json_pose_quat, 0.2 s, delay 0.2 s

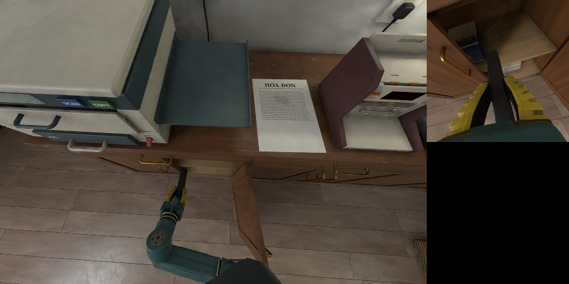R 348 95 496, 61 -40 -68, -55 -83 0, 24. Base. Camera 249 -26 1189, 32 -17 -93, -47 -88 0
{"arm": {"position": [0.348, 0.095, 0.496], "rotation": [0.114, 0.879, -0.265, 0.380], "gripper": 0.024}, "base": [0.000, 0.000, 0.000]}

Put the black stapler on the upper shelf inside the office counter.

{"arm": {"position": [0.372, 0.034, 0.433], "rotation": [0.127, 0.869, -0.292, 0.379], "gripper": 0.005}}
